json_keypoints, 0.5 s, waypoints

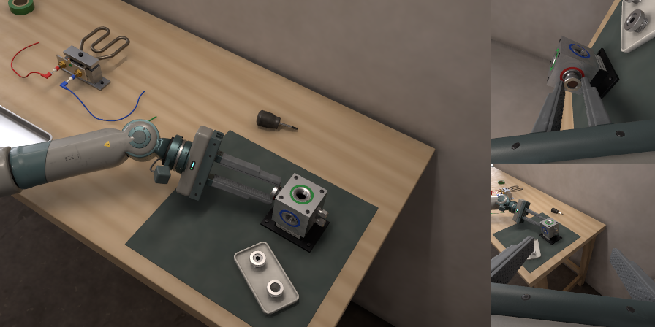R 439 -562 335, 73 54 -43, 57 -82 -7, 128. L 697 -164 65, 24 -95 -20, -55 4 -83, 29. Camera 125 -377 906, 56 26 -78, 48 -87 5
{"right": {"points": [351.8, -626.9, 386.4, 396.8, -501.8, 339.6, 481.0, -623.2, 330.0]}, "left": {"points": [668.4, -49.9, 89.1, 684.0, -162.8, 44.3, 710.8, -164.7, 84.9]}}

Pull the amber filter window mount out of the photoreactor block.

{"right": {"points": [352.5, -626.9, 386.2, 397.5, -501.9, 339.3, 481.6, -623.3, 329.9]}, "left": {"points": [708.2, -53.8, 107.5, 686.3, -163.9, 64.0, 706.1, -165.3, 62.1]}}
